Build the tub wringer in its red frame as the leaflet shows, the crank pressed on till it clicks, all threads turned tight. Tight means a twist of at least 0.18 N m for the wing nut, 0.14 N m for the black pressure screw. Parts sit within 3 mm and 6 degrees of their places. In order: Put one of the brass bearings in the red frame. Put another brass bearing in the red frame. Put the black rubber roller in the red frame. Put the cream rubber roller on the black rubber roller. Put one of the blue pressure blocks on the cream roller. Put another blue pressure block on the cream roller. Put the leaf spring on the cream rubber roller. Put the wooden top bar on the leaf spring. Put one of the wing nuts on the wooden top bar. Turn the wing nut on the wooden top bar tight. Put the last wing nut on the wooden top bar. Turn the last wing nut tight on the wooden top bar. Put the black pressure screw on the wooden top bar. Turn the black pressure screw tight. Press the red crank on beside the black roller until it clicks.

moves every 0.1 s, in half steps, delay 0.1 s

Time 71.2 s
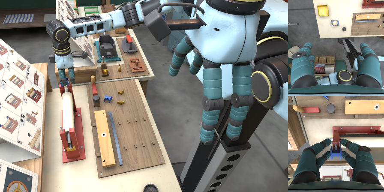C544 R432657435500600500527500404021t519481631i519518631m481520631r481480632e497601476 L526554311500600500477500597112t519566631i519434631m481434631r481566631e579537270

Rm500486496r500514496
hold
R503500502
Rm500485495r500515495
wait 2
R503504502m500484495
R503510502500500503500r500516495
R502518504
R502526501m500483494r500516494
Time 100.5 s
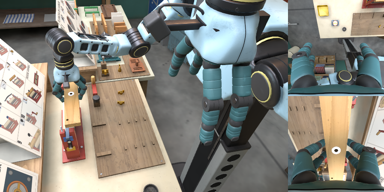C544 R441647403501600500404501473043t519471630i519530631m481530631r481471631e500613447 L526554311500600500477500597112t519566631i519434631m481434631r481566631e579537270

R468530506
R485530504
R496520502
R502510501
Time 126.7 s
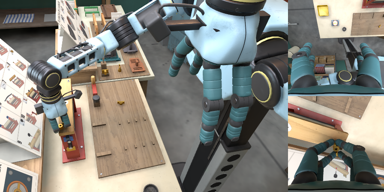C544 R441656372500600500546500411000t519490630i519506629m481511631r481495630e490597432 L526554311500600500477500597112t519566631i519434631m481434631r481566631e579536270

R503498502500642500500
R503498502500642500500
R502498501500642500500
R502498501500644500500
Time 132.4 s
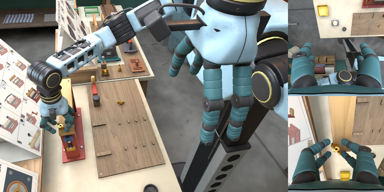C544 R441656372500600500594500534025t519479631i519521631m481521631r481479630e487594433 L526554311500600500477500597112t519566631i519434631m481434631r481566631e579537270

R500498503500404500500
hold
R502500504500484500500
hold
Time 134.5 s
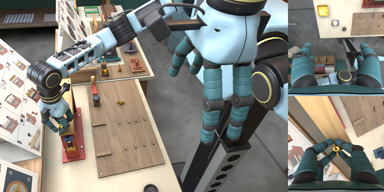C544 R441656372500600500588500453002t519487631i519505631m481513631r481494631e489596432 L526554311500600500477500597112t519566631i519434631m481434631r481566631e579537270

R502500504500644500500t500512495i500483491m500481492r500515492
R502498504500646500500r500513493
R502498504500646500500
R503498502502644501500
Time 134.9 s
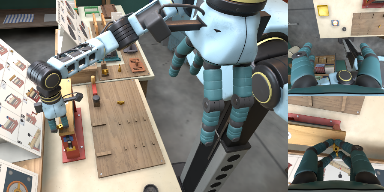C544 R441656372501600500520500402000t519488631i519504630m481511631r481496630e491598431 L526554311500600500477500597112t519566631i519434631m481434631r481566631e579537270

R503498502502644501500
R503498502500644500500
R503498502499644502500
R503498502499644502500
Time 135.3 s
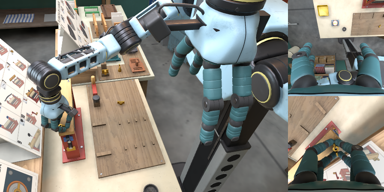C544 R441656372500600500437500422000t519488631i519504630m481511631r481496630e493601429 L526554311500600500477500597112t519566631i519434631m481434631r481566631e579537270

R502498501500644500500e511506486
R502498501500644500500
R502498501500644500500
R502498501500644500500
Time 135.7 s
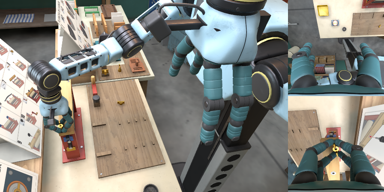C544 R441656373501600500401501487000t519488631i519504630m481511631r481496630e495602427 L526554311500600500477500597112t519566631i519434631m481434631r481566631e579537270

R502498501502644501500
R502498501502644501500
R502498501500646503500
R502498501500646503500
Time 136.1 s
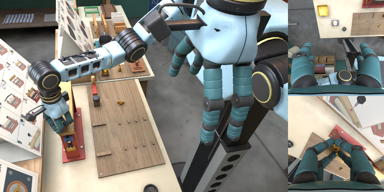C544 R441656373501600500427500568000t519488631i519504630m481511631r481496630e497604424 L526554311500600500477500597112t519566631i519434631m481434631r481566631e579537270

R502498501499644502500e513502482
R500498500500644500500
R500498500500644500500
R499498502502644501500
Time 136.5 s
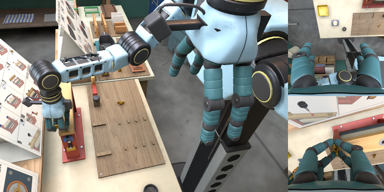C544 R441656372501600500517500599000t519488631i519504630m481511631r481496630e501605420 L527554311500600500477500597112t519566631i519434631m481434631r481566631e579536270

R500498503502636501500
R500498503502596501500
R500498503500550500500
hold
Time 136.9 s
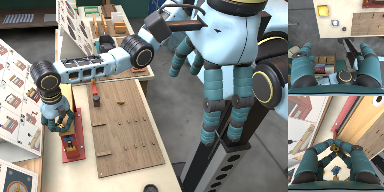C544 R441656372500600500572500569000t519488631i519504630m481511631r481496630e503605417 L526554311500600500477500597112t519566631i519434631m481434631r481566631e579536270

hold
hold
Rt499509496i500489494m500487494r500509495
R500498503500496500500t500503499i500496498m500496498r500503498
R500498503500492500500t500499500i500501500m500501500r500499500
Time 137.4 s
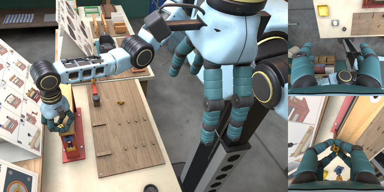C544 R441656372500600500573500568000t519488631i519504630m481511631r481496630e504605417 L526554311500600500477500597112t519566631i519434631m481434631r481566631e579536270

R500498503500484500500t500497500i500503500m500503500r500497500
R500498503499468502500t500495500i500504500m500505500r500495500
R500498503499446502500t500489500i500516499m500510499r500485500
R502500504500412500500t500494501i500518500m500508500r500484501e485500517
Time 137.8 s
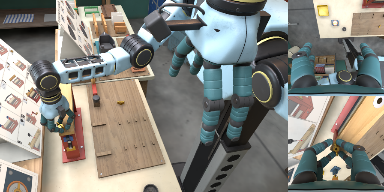C544 R441656372500600500563500577008t519484631i519509631m481515631r481492630e503605417 L526554311500600500477500597112t519566631i519434631m481434631r481566631e579536270

R503500502500384500500i500514500m500505500r500489501
R502500504500364500500i500505500
R502498504498358499500
R502498504498356499500i500498500
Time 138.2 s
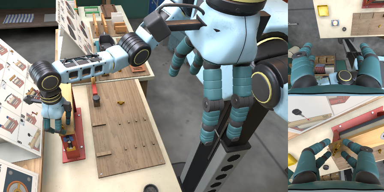C544 R441656372500600500488500599027t519479632i519523631m481521631r481479631e500605421 L526554311500600500477500597112t519566631i519434631m481434631r481566631e579537270

R502498504498356499500
R502498501498356499500
R500498503500356500500
R500498503500356500500
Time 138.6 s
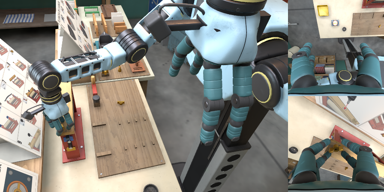C544 R441656372500600500416500554026t519479632i519521631m481521631r481479631e498604424 L526554311500600500477500597112t519566631i519434631m481434631r481566631e579537270

R502500504498356499500e479486519
R503498502498356499500
R502498504498356499500
R502498504500356500500
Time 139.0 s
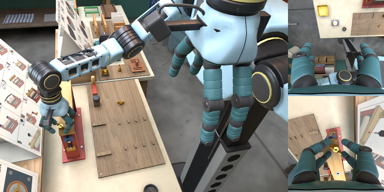C544 R441656372500600500402500480026t519479632i519521631m481521631r481479631e495603427 L526554311500600500477500597112t519566631i519434631m481434631r481566631e579537270

R500498503500356500500
R502498504500356500500
R503498502500356497500
R503498502501356498500
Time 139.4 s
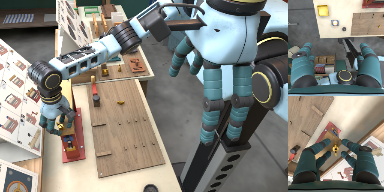C544 R441656372499600500453500412026t519479632i519521631m481521631r481479631e493601429 L526554311500600500477500597112t519566631i519434631m481434631r481566631e579537270

R500500503500356500500
R500498503500356500500
R502498504500356500500
R502498504500356500500
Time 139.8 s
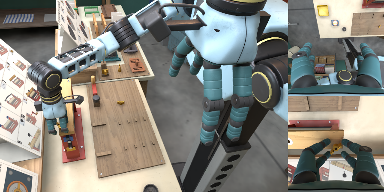C544 R441656372500600500537500407026t519479632i519521631m481521631r481479631e491598431 L526554311500600500477500597112t519566631i519434631m481434631r481566631e579537270

R503498502500356500500
R503500502501356498500
R500498503500356500500
R500498503500356500500
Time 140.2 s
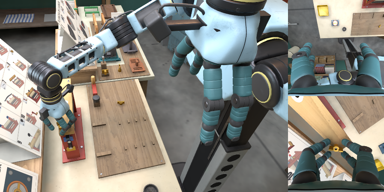C544 R441656372500600500595500469026t519479632i519521631m481521631r481479631e489596432 L526554311500600500477500597112t519566631i519434631m481434631r481566631e579537270

R502498504500356500500
R503498502500356500500
R503498502500364500500e490480503
R502498504500404500500
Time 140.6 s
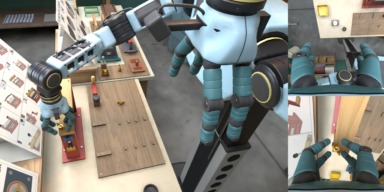C544 R441656372500600500579500562026t519479632i519521631m481521631r481479631e487593433 L526554311500600500477500597112t519566631i519434631m481434631r481566631e579537270

hold
hold
hold
hold
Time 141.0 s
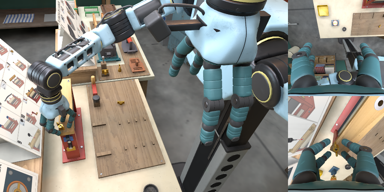C544 R441656372500600500564500577026t519479632i519521631m481521631r481479631e486592434 L526554311500600500477500597112t519566631i519434631m481434631r481566631e579536270

Rt499506499i500496500m500495500r500504500
hold
Rt500506500i500496500m500495500r500504500
R502500501500502500500t500505500i500496500m500495500r500504500
R502500501500508500500t500504500i500496500m500495500r500504500
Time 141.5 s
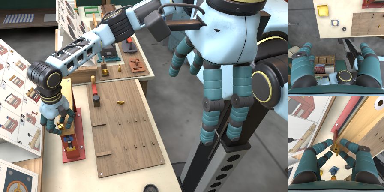C544 R441656372500600500564500577016t519485631i519517631m481517631r481483631e486592434 L526554311500600500477500597112t519566631i519434631m481434631r481566631e579536270

R502498501500516500500t500505500i500496500m500495500r500504500
R502498504500532500500t500505500i500496500m500495500r500504500
R502498504500552500500t500505500i500496500m500499500r500504500
R502500504500586500500t500499499i500496500r500504500
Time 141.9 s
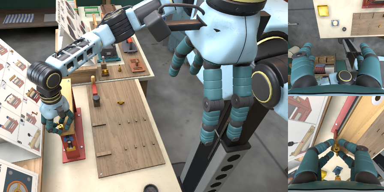C544 R441656372500600500573500568007t519490631i519513631m481513632r481487631e486592433 L526554311500600500477500597112t519566631i519434631m481434631r481566631e579536270

R503500502500616500500i500496500r500504500
R503500502499636502500i500496500r500504500
R503498502499642502500i500496500r500504500
R503500502500644500500i500500501m500498499r500499500
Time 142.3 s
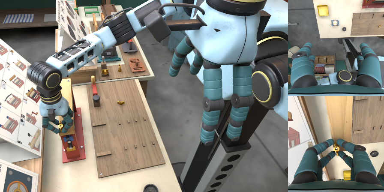C544 R441656372500600500600500506005t519488631i519509631m481514632r481492631e488594433 L526554311500600500477500597112t519566631i519434631m481434631r481566631e579536270

R502500501500644500500t500505499i500495498m500491497r500505498
R502500501500644500500t500509496i500489494m500485493r500511494
R502498504500646500500t500512495i500484491m500481492r500516492
R502498504500646500500m500484493
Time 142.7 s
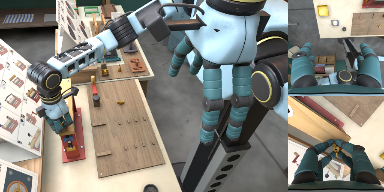C544 R441656372500600500560500420000t519490630i519506630m481510630r481495630e490597431 L526554311500600500477500597112t519566631i519434631m481434631r481566631e579536270

R503498502500644500500r500513493
R503496502500644500500i500487493e506506492
R503496502499644502500
R503496502500644500500
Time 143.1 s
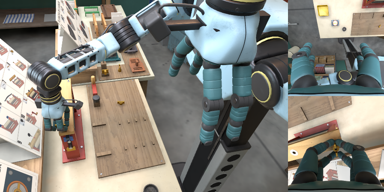C544 R441656372500600500476500403000t519490630i519506630m481510630r481495629e491599430 L526554311500600500477500597112t519566631i519434631m481434631r481566631e579537270

R503496502500644500500
R502498501500644500500
R502498501499644502500
R502496501499644502500
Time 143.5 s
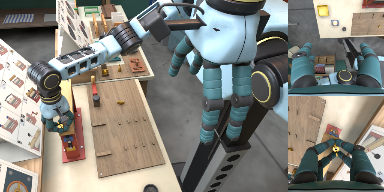C544 R441656373500600500410500456000t519490630i519506630m481510630r481495630e494601428 L526554311500600500477500597112t519566631i519434631m481434631r481566631e579537270

R502498501500646500500
R502498501500646500500
R502498501500644500500
R502498501502644501500
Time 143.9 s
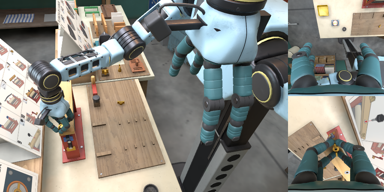C544 R441656373501600500405501531000t519489630i519505630m481510630r481495630e496603426 L526554311500600500477500597112t519566631i519434631m481434631r481566631e579537270

R502498501500644500500
R502498501500644503500
R500498500500644503500e512504484
R500498500500646503500
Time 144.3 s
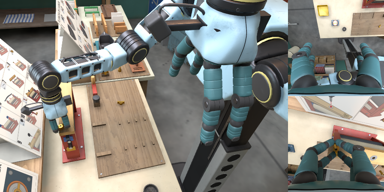C544 R441656372500600500463500593000t519489630i519505630m481510630r481495630e499605422 L526554311500600500477500597112t519566631i519434631m481434631r481566631e579537270

R499498502500646500500
R500498503500644500500
R500498503500636500500
R500498503500596503500
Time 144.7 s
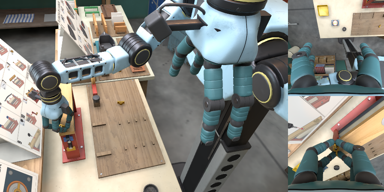C544 R441656372501600500556500583000t519489630i519506630m481510631r481495630e502605418 L526554311500600500477500597112t519566631i519434631m481434631r481566631e579537270

R500498503500550503500
hold
hold
hold
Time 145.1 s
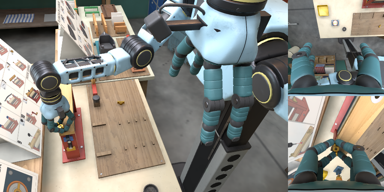C544 R441656372500600500573500569000t519489630i519505630m481510630r481495630e503606417 L527554311500600500477500597112t519566631i519434631m481434631r481566631e579536270

Rt500508497i500491496m500489495r500510495
R500498503500498500500t500503499i500497499m500496499r500504499
R500498503500492500500t500499500i500501500m500501500r500499500
R500498503499484502500t500497500i500503500m500503500r500497500
R500498503499468502500t500494500i500504500m500505500r500495500
R500500503500448500500t500482500i500520500m500518500r500479500
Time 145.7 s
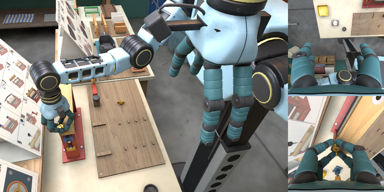C544 R441656372500600500568500573005t519488630i519509631m481512631r481492630e503606417 L526554311500600500477500597112t519566631i519434631m481434631r481566631e579536270

R502498504500416500500t500486500i500524499m500516500r500479500
R502500504500390500500t500490500i500520499m500512500r500484500
R503500502500372500500i500508500r500493500
R503498502500366500500i500500501e481492523
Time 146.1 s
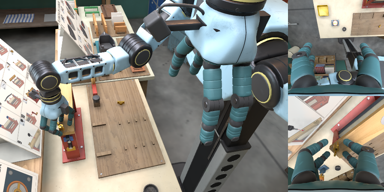C544 R441656372500600500522500597041t519473630i519530630m481527631r481473630e501605420 L526554311500600500477500597112t519566631i519434631m481434631r481566631e579537270

R502498504498364499500
R502498504498364499500
R502500504498366499500
R502498504498366499500t500499501
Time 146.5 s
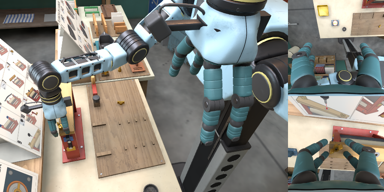C544 R441656372500600501452500588040t519473630i519529631m481528631r481472631e499604423 L526554311500600500477500597112t519566631i519434631m481434631r481566631e579536270

R500498503498364499500
R500498503498364499500
R502500504500364500500
R502498504500366500500
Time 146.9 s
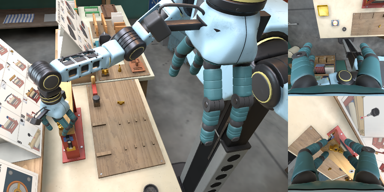C544 R441656372500600500401500515040t519472631i519528631m481528631r481472631e496603426 L526554311500600500477500597112t519566631i519434631m481434631r481566631e579537270

R503498502500366500500
R501498506500366500500
R499498512500364500500
R498498516500362497500
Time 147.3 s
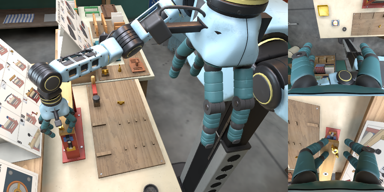C544 R441656370499600500416500446037t520475631i519528631m481528631r481472631e494602427 L527555310500600501477499597112t519566631i519434631m481434631r481566631e579536270

R501500508500362497500t499498500
R502500501500364500500
R502500497500364500500e486480509
R503500500500364500500
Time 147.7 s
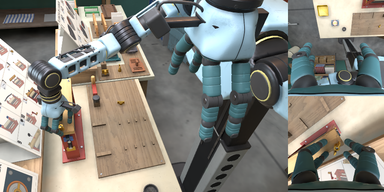C544 R441656373500600500493500400041t518472631i519528631m481528631r481472631e491599430 L526554312500600500477500597112t519566631i519434631m481434631r481566631e579537270

R507500508500364500500
R508500516500366500500t500500499
R508502523500366500500
R504504525500364500500t500501500
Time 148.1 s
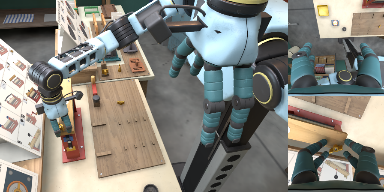C544 R441656373500600500561500421041t518471631i519528631m481528631r481472631e490597433 L526555311500600500477500597112t519566631i519434631m481434631r481566631e579536270

R495504526500364500500i500492499
R490504520498372499500t500507499i500488497m500488497r500512497
R490504517501410498500t500516496i500477493m500471491r500527492
Rt500498501i500496500m500497500r500498501
